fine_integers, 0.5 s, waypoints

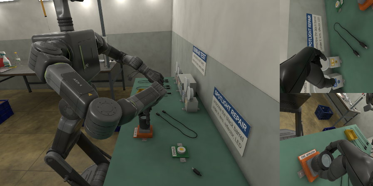R 338 -42 98, 0 -1 -100, -56 83 0, 52, tips 15 13 124, 24 80 125, 6 80 125, -10 41 57, -22 41 52. L 422 218 173, 50 38 -77, -61 79 0, 41, tips 15 -8 125, 15 -85 125, 6 -44 74, -10 -40 66, -21 -39 60. Base. Camera 428 -757 587, -13 90 -42, 99 12 -6
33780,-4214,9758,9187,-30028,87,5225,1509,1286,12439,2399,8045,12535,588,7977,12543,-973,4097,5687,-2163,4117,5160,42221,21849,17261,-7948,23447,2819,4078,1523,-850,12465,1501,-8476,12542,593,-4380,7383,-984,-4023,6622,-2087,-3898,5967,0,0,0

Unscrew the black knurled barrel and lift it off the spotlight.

33826,-4326,9751,23153,-21247,85,3691,1545,3181,12150,2301,6850,12434,593,6868,12341,-1021,4335,5561,-2147,4172,5128,42209,21820,17273,-7938,23438,2828,4048,1527,-912,12460,1514,-8544,12550,593,-4377,7461,-1002,-3973,6600,-2056,-3896,5916,-11,28,2
